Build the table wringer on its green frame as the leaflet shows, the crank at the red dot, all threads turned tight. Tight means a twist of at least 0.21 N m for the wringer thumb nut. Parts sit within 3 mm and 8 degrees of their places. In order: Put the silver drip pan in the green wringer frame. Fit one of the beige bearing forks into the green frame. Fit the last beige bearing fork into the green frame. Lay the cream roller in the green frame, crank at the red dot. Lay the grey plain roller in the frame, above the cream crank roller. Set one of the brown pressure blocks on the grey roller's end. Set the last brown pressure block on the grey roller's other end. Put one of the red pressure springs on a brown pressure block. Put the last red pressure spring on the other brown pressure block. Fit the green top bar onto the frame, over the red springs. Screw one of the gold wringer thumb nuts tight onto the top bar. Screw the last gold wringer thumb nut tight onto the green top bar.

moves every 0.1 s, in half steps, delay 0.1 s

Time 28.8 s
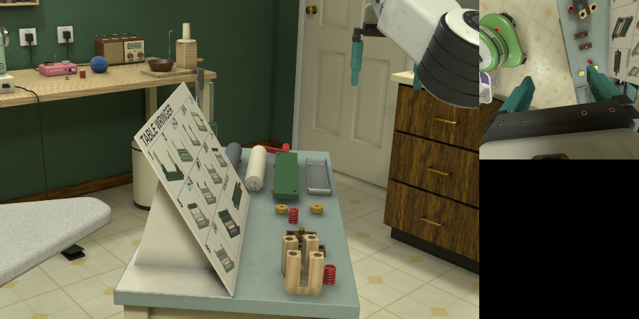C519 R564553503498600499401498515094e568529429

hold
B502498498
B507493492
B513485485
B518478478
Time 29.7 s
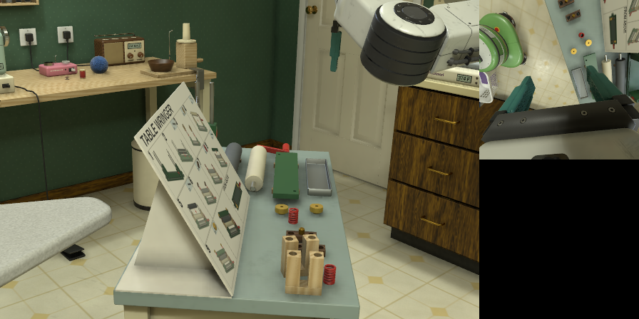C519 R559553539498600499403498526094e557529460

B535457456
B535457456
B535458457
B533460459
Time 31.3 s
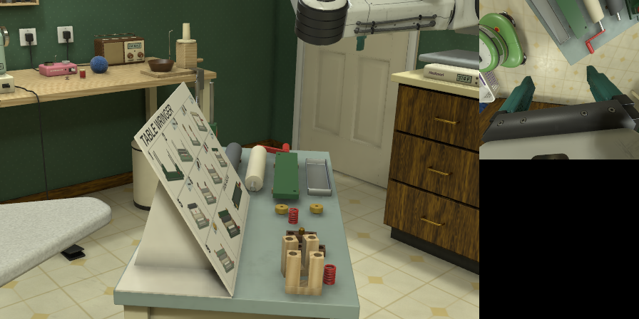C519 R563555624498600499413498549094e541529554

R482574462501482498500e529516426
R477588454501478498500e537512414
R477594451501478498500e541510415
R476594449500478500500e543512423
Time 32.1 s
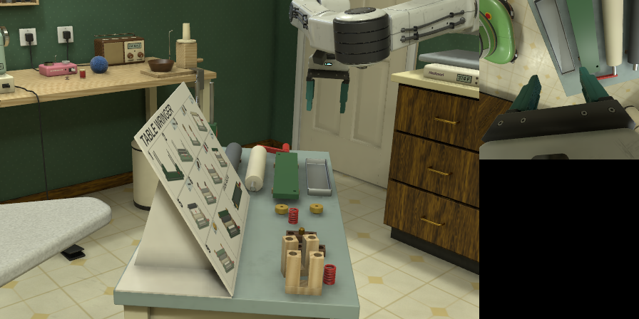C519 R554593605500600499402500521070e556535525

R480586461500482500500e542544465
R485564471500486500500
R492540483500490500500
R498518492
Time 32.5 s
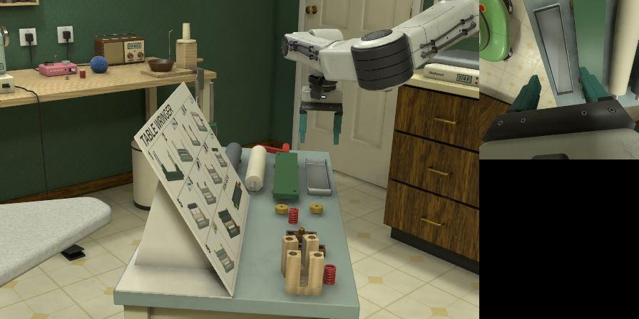C519 R551610598500600500400500509070e565545517

R499506497
hold
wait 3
R502498501
hold
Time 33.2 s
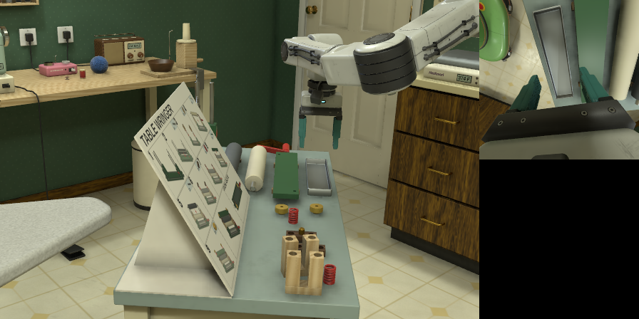C519 R551611597500600500400500508070e566546517

R500498500
hold
R500498500
hold
R502506501
R502522501
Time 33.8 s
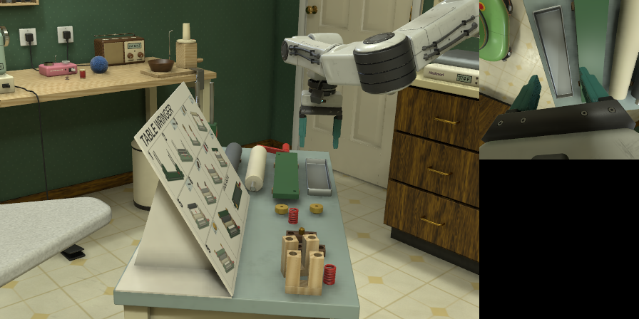C519 R551611597500600500400500508070e566546517

R502542501
R503560502
R505566503502498501500
R503562502
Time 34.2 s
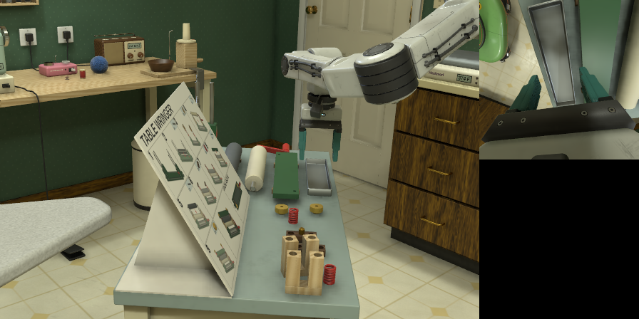C519 R551623598500600500400500508070e568552518

R502550501
R500538500
R500522500
hold
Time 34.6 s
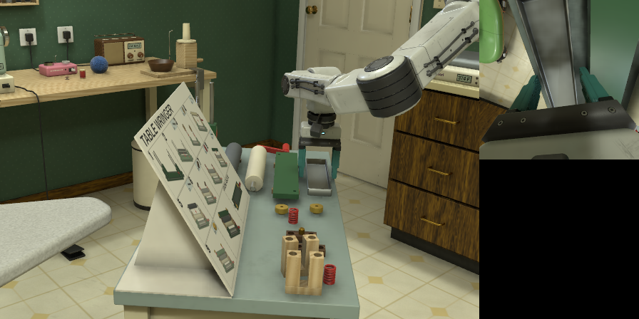C519 R551631598500600500400500507070e569556519

hold
R500500500500500500469
hold
hold
hold
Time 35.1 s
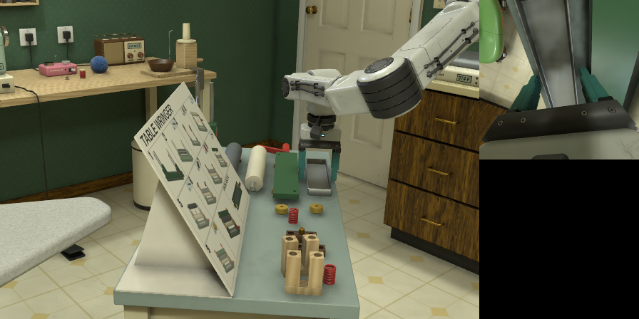C519 R551631598500600500400500507066e570557519

hold
hold
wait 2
R500484500
R500470500
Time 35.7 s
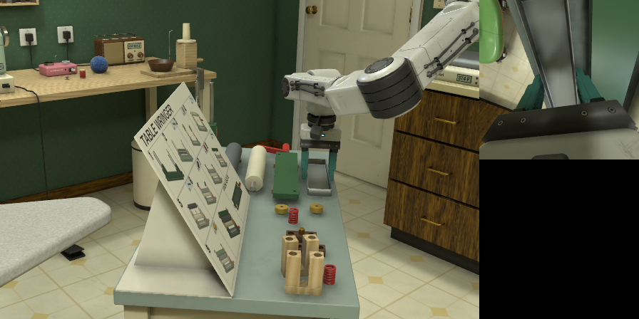C519 R551631598500600500400500507056e569557519

R496460502
R491456503
R482458505
R471462508
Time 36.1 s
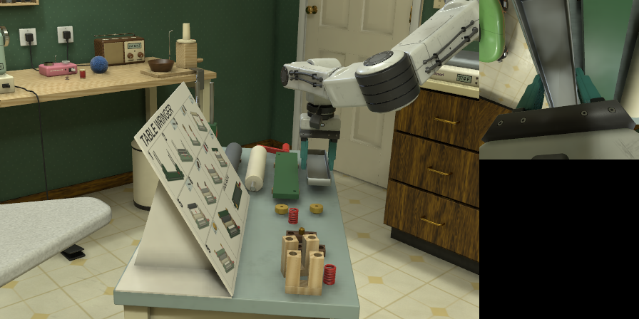C519 R550623598500600500400500507056e567552518

R447462516
R424460522e459468530
R407468526
R399480527
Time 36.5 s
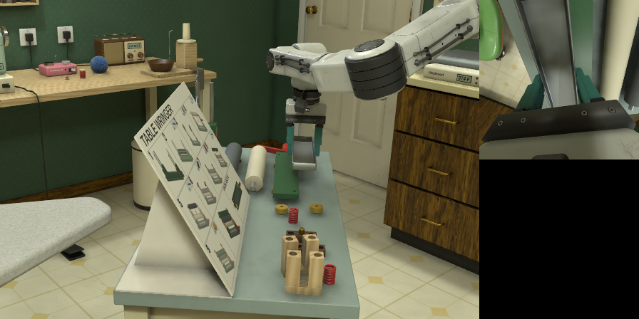C519 R537615602500600500400500507056e559547525

R396490528
R395494530
R396498528e460484562
R396502528
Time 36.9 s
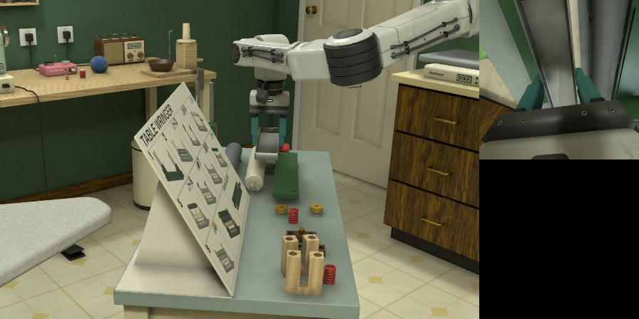C519 R518613607501600500400501507056e553546533

R398502525
R408502521
R431500518
R456498509
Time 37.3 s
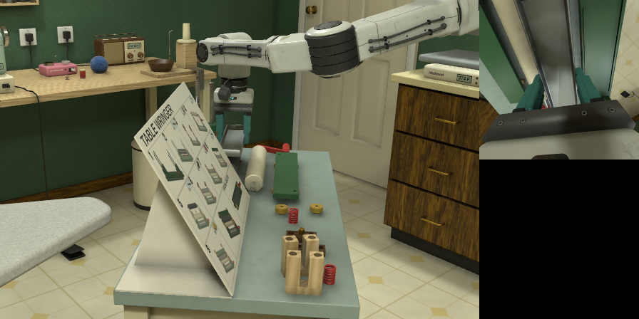C519 R496613613501600500400501507056e546543548

R479498503
hold
hold
hold
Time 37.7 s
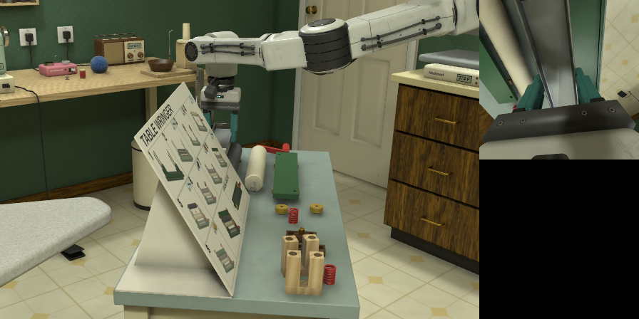C519 R490613614500600500400500507056e544543552

hold
R487500501
R469502504
R446508506500502500500
R432514506
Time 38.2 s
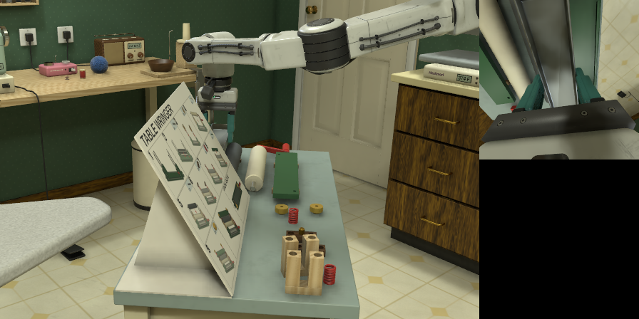C519 R487613615500600500400500507056e543543555

R445534505
R467552503499500502500
R486552500
R496542500
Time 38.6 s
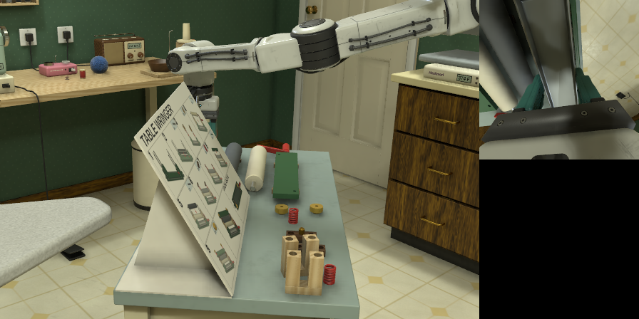C519 R476621615501600500400501508056e541545568

R500530500
R502522501500500500512
hold
R500504500
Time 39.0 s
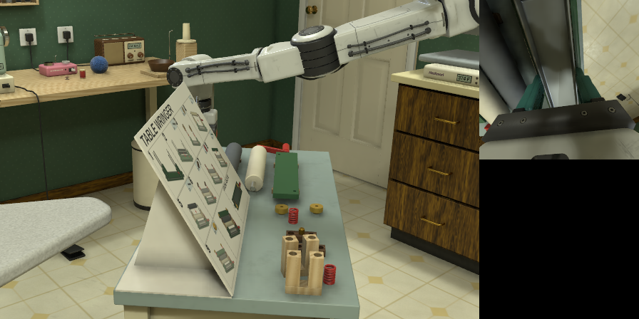C519 R476628616500600500400500508056e542549571

Re498494503
hold
hold
hold
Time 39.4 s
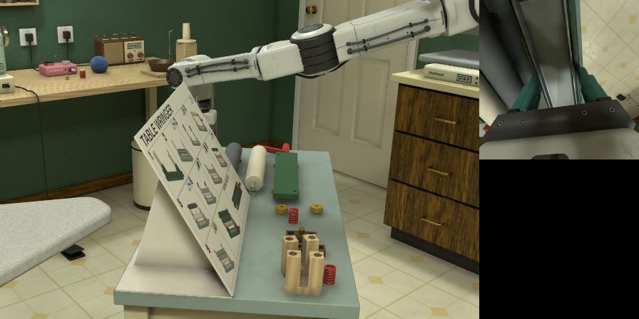C519 R475628616500600500400500508067e542548572

hold
R503488499
R504470498
R500438493499502502500
R496416488495506504500
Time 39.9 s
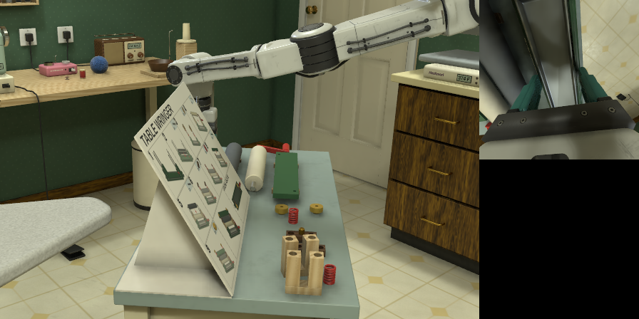C519 R476625616500600500400500508068e542547570

R495400475491512506500
R495402468490516508500
R496438476494512506500
R500478493e501498491
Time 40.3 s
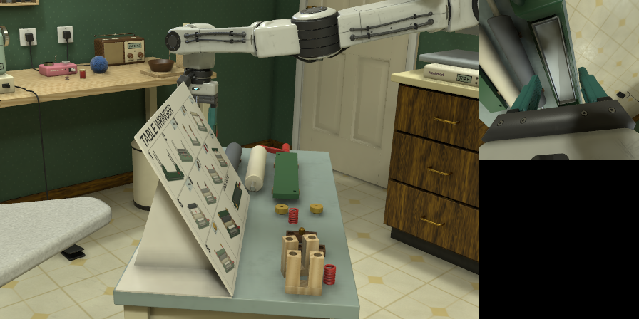C519 R475606611495600495401496516068e540537561

Re501514503
R501480487496504502475
R503440462491512506500
R508412441488518511500
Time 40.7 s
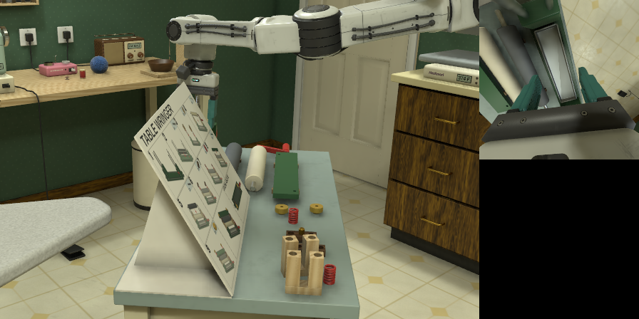C519 R475602609494600493402495520068e541536559

R512408434488520511500e519468427
R516420432489518510500e522492433
R517432433489516510500e523500439
R516448442490514508500e524506449
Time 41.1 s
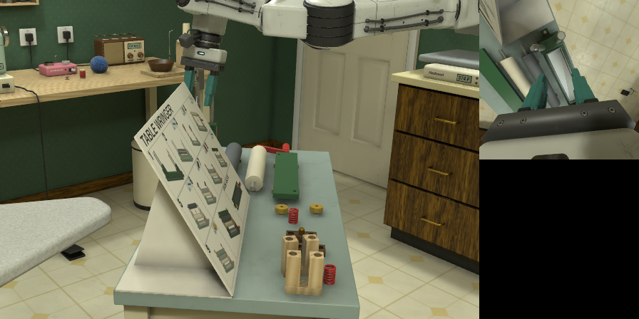C519 R477583595484598487406489533043e544530545

R513464458492510505500
R514474464493508503500
R518470454492510505500e522502459
R525462433490514508500e535508442
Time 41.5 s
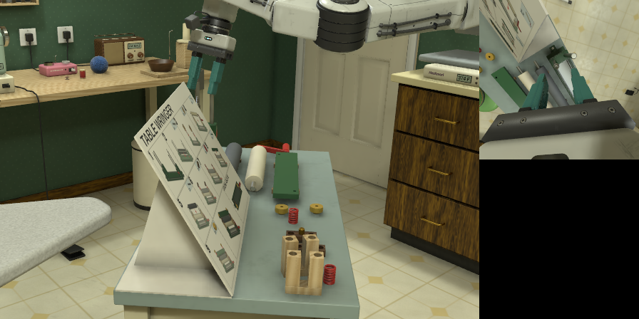C519 R480575585478596482410487542043e549530535

R533460416489516510500e548506426
R539462406488518511500e558498418
R543470401488520511500e569502416
R545474401488520511500e579490415
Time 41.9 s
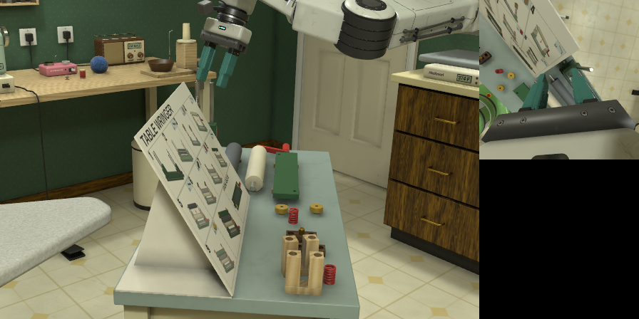C519 R487567568469592478417485553043e558531520

R547480402486520510500e589480415
R547490402486520510500e593482422
R548498400486520510500
R550504401488518511500
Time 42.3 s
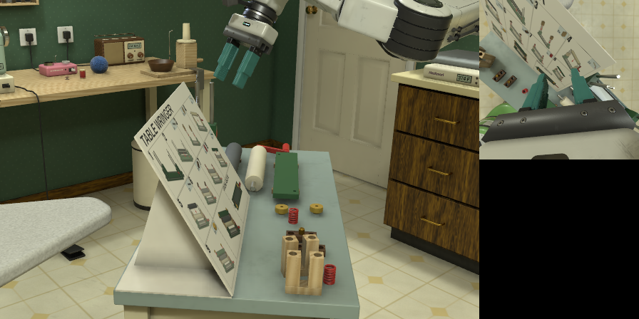C519 R496563547457587475427484567043e577528503

R550506404488518511500
R551516407488520511500
R551522407488520511500
R545524420489516510500
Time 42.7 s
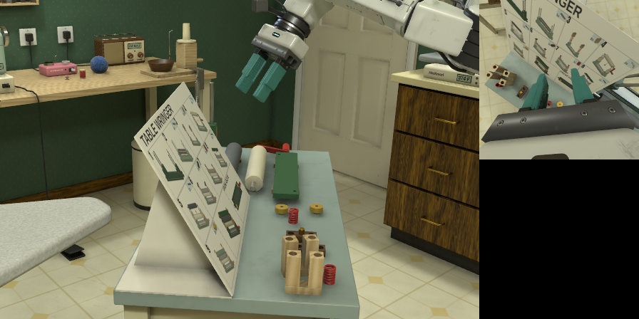C519 R507565526447580474439485578043e602532490

R535524439491512506500
R524522456494510506500
R519518463495508504500
R524524459494510506500
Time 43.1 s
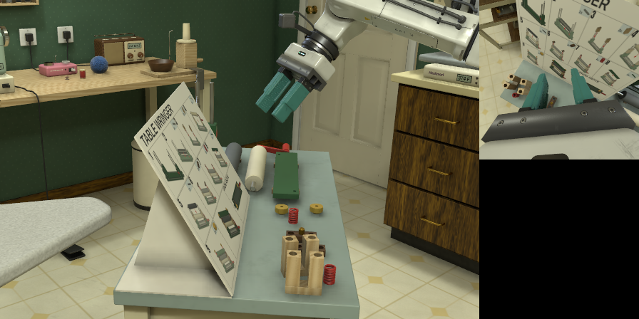C519 R515570512439575475449487585043e622538487

R533540445490514508500
R541554433489518510500
R544564433488520511500e605534523
R542572435488520511500
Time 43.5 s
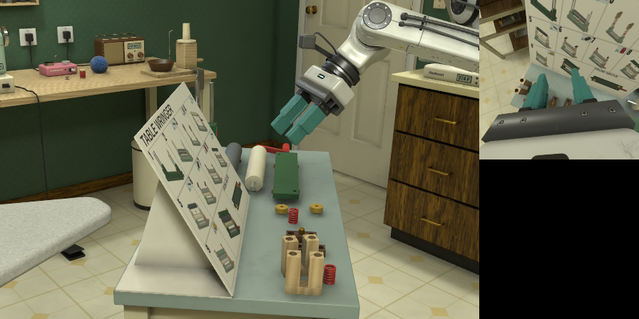C519 R522578501433570477458490590043e640545489

R541578441488520511500e581510522
R536582447488518511500e558472506
R532582454488518511500e528436490
R526570464491516511500e504430483
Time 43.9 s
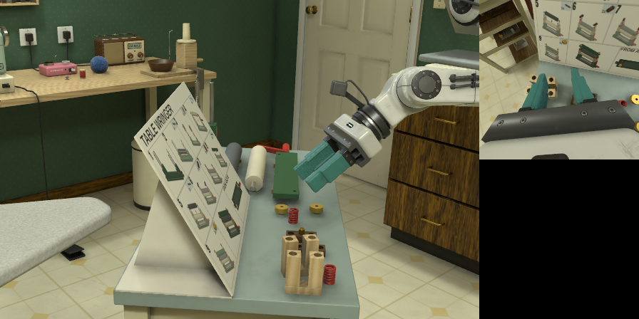C519 R530594488424563481472496596043e657546493

R518548476493510507500e490450486
R509526489495506504500e491472492
R504510498e495490497
Re498496499
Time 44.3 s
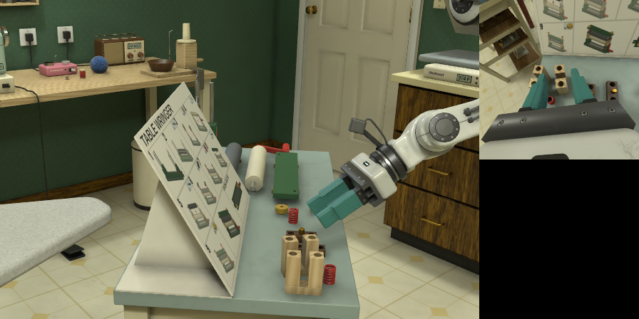C519 R535606483420557484481501598043e656535490

hold
hold
R494512498
R488526497e476502494
